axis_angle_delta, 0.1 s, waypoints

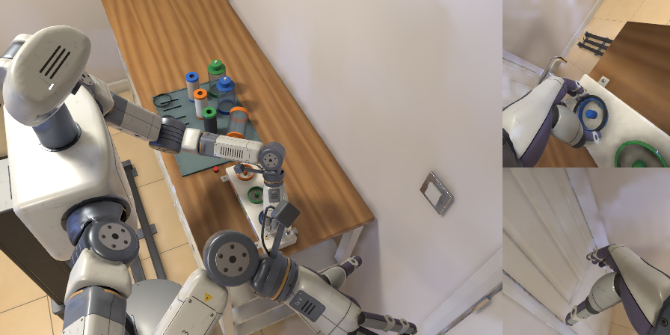R 435 -504 666, 88 0 -48, 6 -99 12, 96, tips 15 -12 123, 21 106 124, 4 106 125, -13 107 122, -28 104 102. L 504 -23 55, 7 6 -100, 32 94 8, 58, tips 15 -11 125, 24 -83 125, 7 -83 126, -10 -41 64, -21 -39 59. Base. Camera 183 -637 1269, 23 54 -81, 93 -37 1

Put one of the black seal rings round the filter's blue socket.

right position: 0.0 0.0 0.0
left position: 0.0 0.1 0.1; rotation: -0.92 0.10 0.38 0.6; gripper: 5.7; thumb: 0.0 -0.1 0.0; index: 0.0 -0.1 0.0; middle: 0.0 -0.1 0.0; little: 0.0 0.0 0.0
base: 0.0 0.0 0.0
